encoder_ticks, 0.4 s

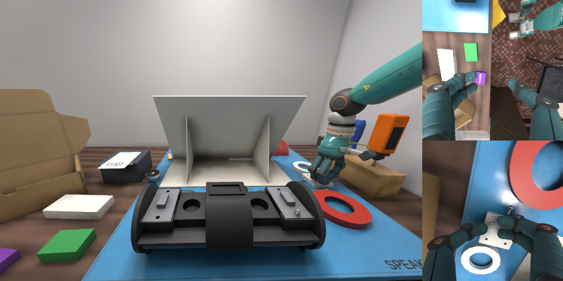R joints 93 63 -122 68 -58 53 87, 518 -424 823, -1 0 -100, -21 98 0, 14, tips 0 -16 129, 12 15 131, -12 15 130. L joints 84 82 -71 126 -83 84 -127, 359 260 985, 0 0 -100, -99 15 0, 53, tips 0 36 146, 12 -35 146, -12 -34 147. Torso joints 485. Base. Head -9 19. Camera 200 -15 1084, 93 -15 -32, -16 -99 0
3109,2765,658,2820,1393,2648,3040,14,0,-16,129,12,15,131,-12,15,130,3001,2983,1238,3479,1109,3002,606,53,0,36,146,12,-35,146,-12,-34,147,485,0,0,2048,1941,2262

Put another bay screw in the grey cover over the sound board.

3107,2763,658,2817,1394,2647,3038,4,0,-11,130,12,10,131,-12,11,131,3001,2982,1239,3478,1109,3003,606,53,0,35,146,12,-34,146,-12,-34,147,485,0,0,2048,1941,2262
